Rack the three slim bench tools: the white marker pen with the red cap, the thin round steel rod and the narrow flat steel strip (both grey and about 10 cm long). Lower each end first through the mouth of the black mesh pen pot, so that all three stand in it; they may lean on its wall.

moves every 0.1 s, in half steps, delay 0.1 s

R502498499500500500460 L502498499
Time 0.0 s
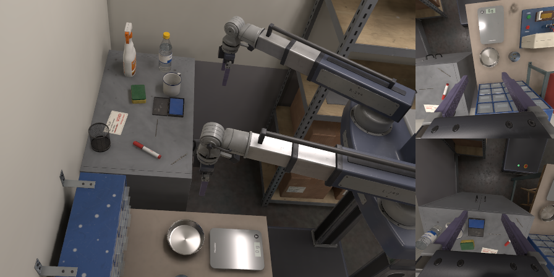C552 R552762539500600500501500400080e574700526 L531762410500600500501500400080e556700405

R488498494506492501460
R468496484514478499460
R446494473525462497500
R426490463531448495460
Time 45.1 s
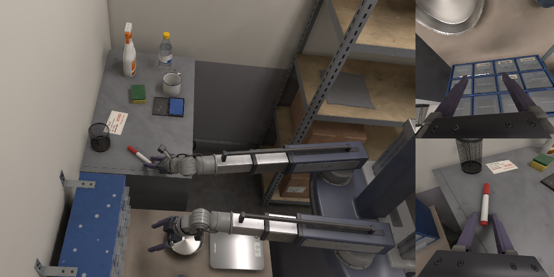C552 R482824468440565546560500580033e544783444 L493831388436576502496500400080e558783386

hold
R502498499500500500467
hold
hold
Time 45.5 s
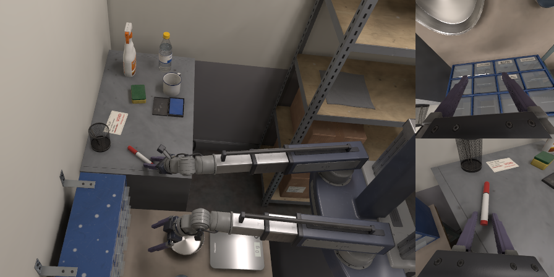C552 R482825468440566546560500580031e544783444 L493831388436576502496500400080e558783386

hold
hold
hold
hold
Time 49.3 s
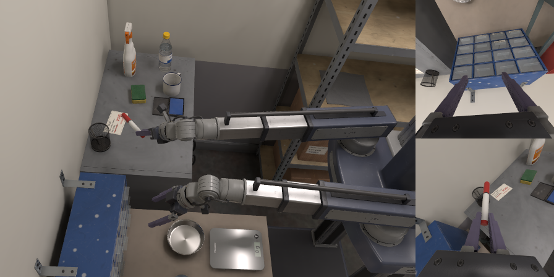C552 R470772463435566538575547547016e537731443 L493779388436576502496500400080e558731386

R446496487442540532500
R448496493441540531500
R448496501441542528500
R453496507440542526500
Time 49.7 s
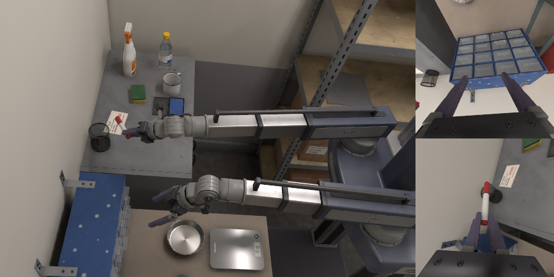C552 R458772462431565531568573498016e528731446 L493779388436576502496500400080e558731386

R454496511439540525500
R456496517439540525500
R457496526438540520500
R459496532438540520500
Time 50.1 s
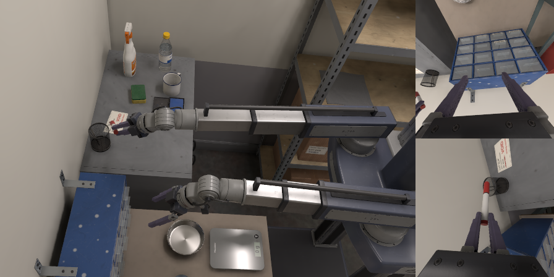C552 R450772466428565523550572452016e520731453 L493779388436576502496500400080e558731386

R464496539437540519500
R466496542436540517500
R468496548436540514500
R472496550437540512500
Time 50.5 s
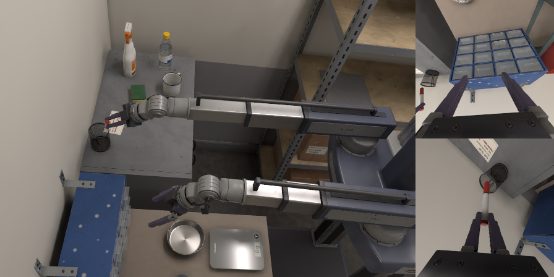C552 R442771475425565515521544413016e514731466 L493779388436576502496500400080e558731386

R477496549440536509500
R481496546449532508500
R487496537459526505500
R492496523472518503500
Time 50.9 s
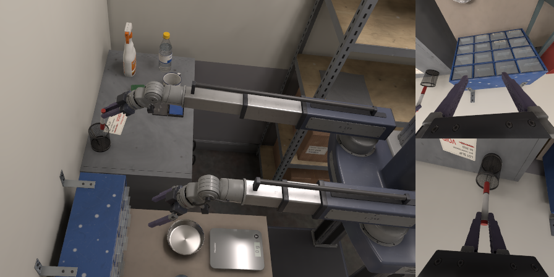C552 R437771484424564508496508400016e510731478 L492779388436576502496500400080e558731386

R495496514484510502500
R499496508493504500500
hold
R502496499500500500500
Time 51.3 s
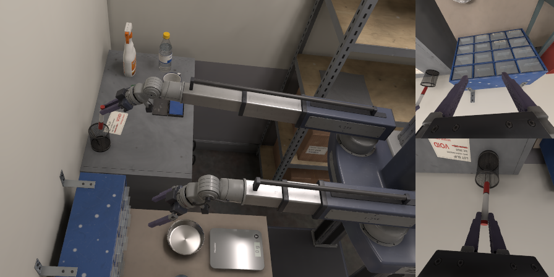C552 R436771487424564506491500400016e509731480 L492779388436576502496500400080e558731386

hold
hold
R502498499 L503498500
R503506500e500508500 L503506500e500508497
R503520500e500522500 L502520499e500522497
